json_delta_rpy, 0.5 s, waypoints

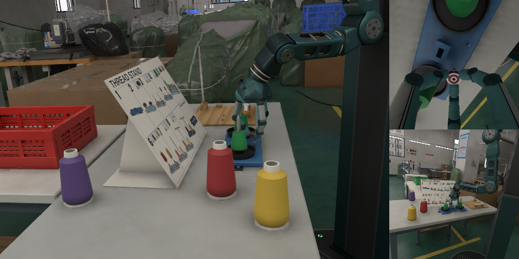R 326 -73 803, 0 -1 -100, -75 67 0, 20, tips 0 -19 152, 16 9 151, -15 9 151. Base. Camera 941 764 1145, -43 -85 -30, -88 47 -6

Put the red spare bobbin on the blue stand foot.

{"arm": {"position": {"x": -0.8, "y": 2.1, "z": -10.0}, "rotation": {"roll": 0.2, "pitch": 0.0, "yaw": 0.4}, "grip": 0.04, "thumb": {"thumb_x": 0.0, "thumb_y": 7.2, "thumb_z": -2.9}, "index": {"index_x": -8.8, "index_y": -5.9, "index_z": -4.7}, "middle": {"middle_x": 9.0, "middle_y": -5.3, "middle_z": -3.9}}}
